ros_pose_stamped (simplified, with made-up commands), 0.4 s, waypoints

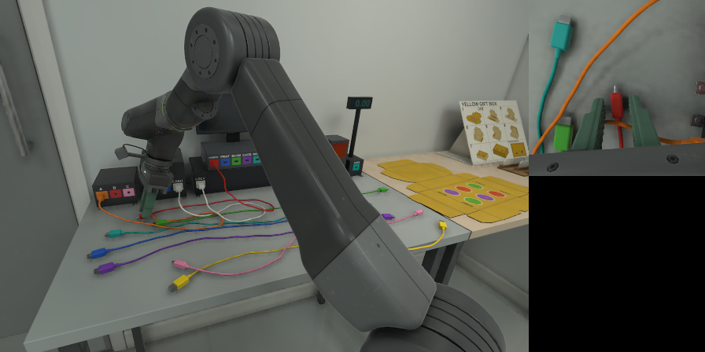R 632 332 821, -8 33 -94, 97 25 0, 24. Base. Camera -60 241 1195, 87 -31 -39, -32 -95 3
pose: {position: {x: 0.6319, y: 0.3318, z: 0.8214}, orientation: {x: -0.603, y: -0.779, z: -0.108, w: 0.136}}
gripper: {position: 0.0238}
base: {forward: 0.0000, left: 0.0000, turn_left: 0.000}

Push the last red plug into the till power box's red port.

pose: {position: {x: 0.6325, y: 0.3312, z: 0.8189}, orientation: {x: -0.603, y: -0.778, z: -0.108, w: 0.135}}
gripper: {position: 0.0000}
base: {forward: -0.0001, left: 0.0000, turn_left: 0.000}
